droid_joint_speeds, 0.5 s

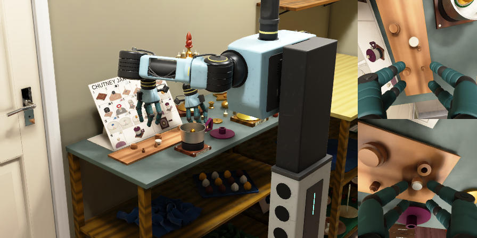R joints 65 22 -81 60 -104 93 -70, 501 -174 30, -28 -9 -96, 30 -95 0, 29, tips 18 -22 131, 19 23 131, -19 23 131, -19 -22 131. L joints 94 31 -108 90 -87 74 -134, 502 120 130, 1 0 -100, -98 21 -1, 38, tips 18 27 131, 19 -27 131, -19 -27 131, -19 27 131. Torso joints 738. Base. Camera -919 1446 887, 64 -67 -36, -73 -69 -1

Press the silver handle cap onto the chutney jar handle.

[0.00, 0.00, 0.00, 0.00, 0.00, 0.00, -0.01, 0.88, 0.000, 0.015, -0.001, 0.000, -0.017, 0.000, 0.000, -0.018, 0.000, 0.000, 0.015, -0.002, 0.00, 0.00, 0.00, 0.00, 0.00, 0.00, 0.00, 0.66, 0.000, 0.000, 0.000, 0.000, 0.000, 0.000, 0.000, 0.000, 0.000, 0.000, 0.000, 0.000, 0.000, 0.000, 0.000, 0.000]
